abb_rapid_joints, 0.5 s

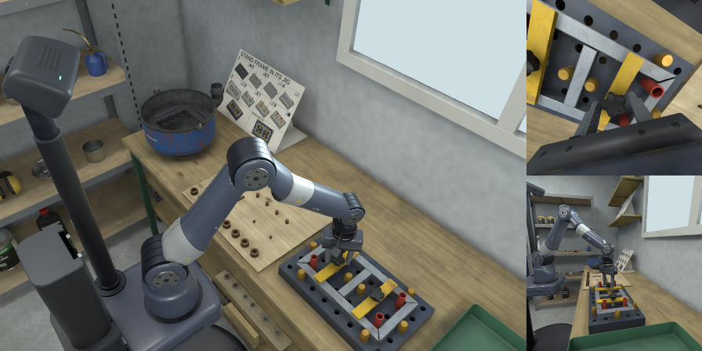R joints 25 44 80 0 56 -69, 506 -209 105, 0 0 -100, -69 72 0, 51. Torso joints 463. Base. Camera -157 -660 1169, 46 56 -68, 78 -63 1
MoveAbsJ [25.2,43.8,80.2,0.1,56.1,-69.1], vmax, fine, tool0;
g_MoveTo 51.3;
Set_torso [463.5];
Set_base [0.0,0.0,0.0];

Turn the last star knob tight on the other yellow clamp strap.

MoveAbsJ [25.2,43.6,80.5,0.1,55.6,-135.2], vmax, fine, tool0;
Set_base [0.0,-0.1,0.0];
